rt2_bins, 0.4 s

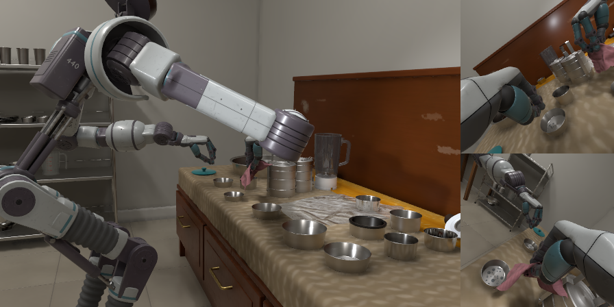R 676 -67 709, 6 34 -94, 12 93 34, 0, tips 20 40 152, 30 56 153, 6 55 151. L 662 200 685, 48 -19 -86, -79 33 -52, 0, tips 19 -55 150, 33 -61 154, 5 -64 155. Base. Camera -407 -1282 1012, 62 77 -16, 78 -62 1

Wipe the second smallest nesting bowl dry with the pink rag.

0 108 69 105 111 132 142 255 128 128 128 128 128 128 128 128 128 128 128 128 128 128 128 255 127 132 129 128 125 129 128 126 129 128 128 128
